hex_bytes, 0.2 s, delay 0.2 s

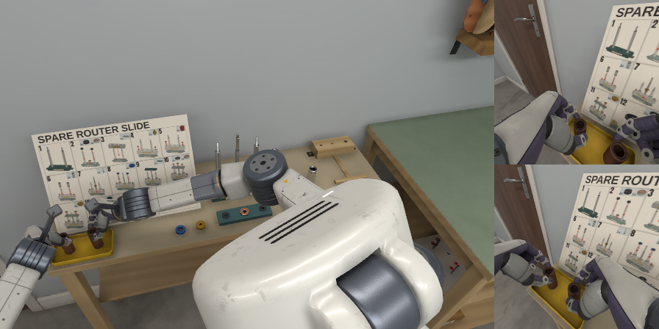R -394 818 566, -48 83 -29, -52 0 85, 18, tips 15 24 124, 15 68 125, 6 45 62, -10 42 56, -22 42 51. L -472 818 542, 22 83 52, 92 0 -39, 18, tips 15 -24 124, 15 -67 126, 6 -45 63, -10 -43 56, -22 -42 51. Base. Camera 890, 2 70 72, 100 -4 0

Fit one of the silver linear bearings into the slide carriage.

70876C61E7D680B83DB448008008008007F380080080382C7FC8048117FF80580E8F798A79B7928018A3B578007F08008008008008007FF82B7FC7FC81280A80B831800800800
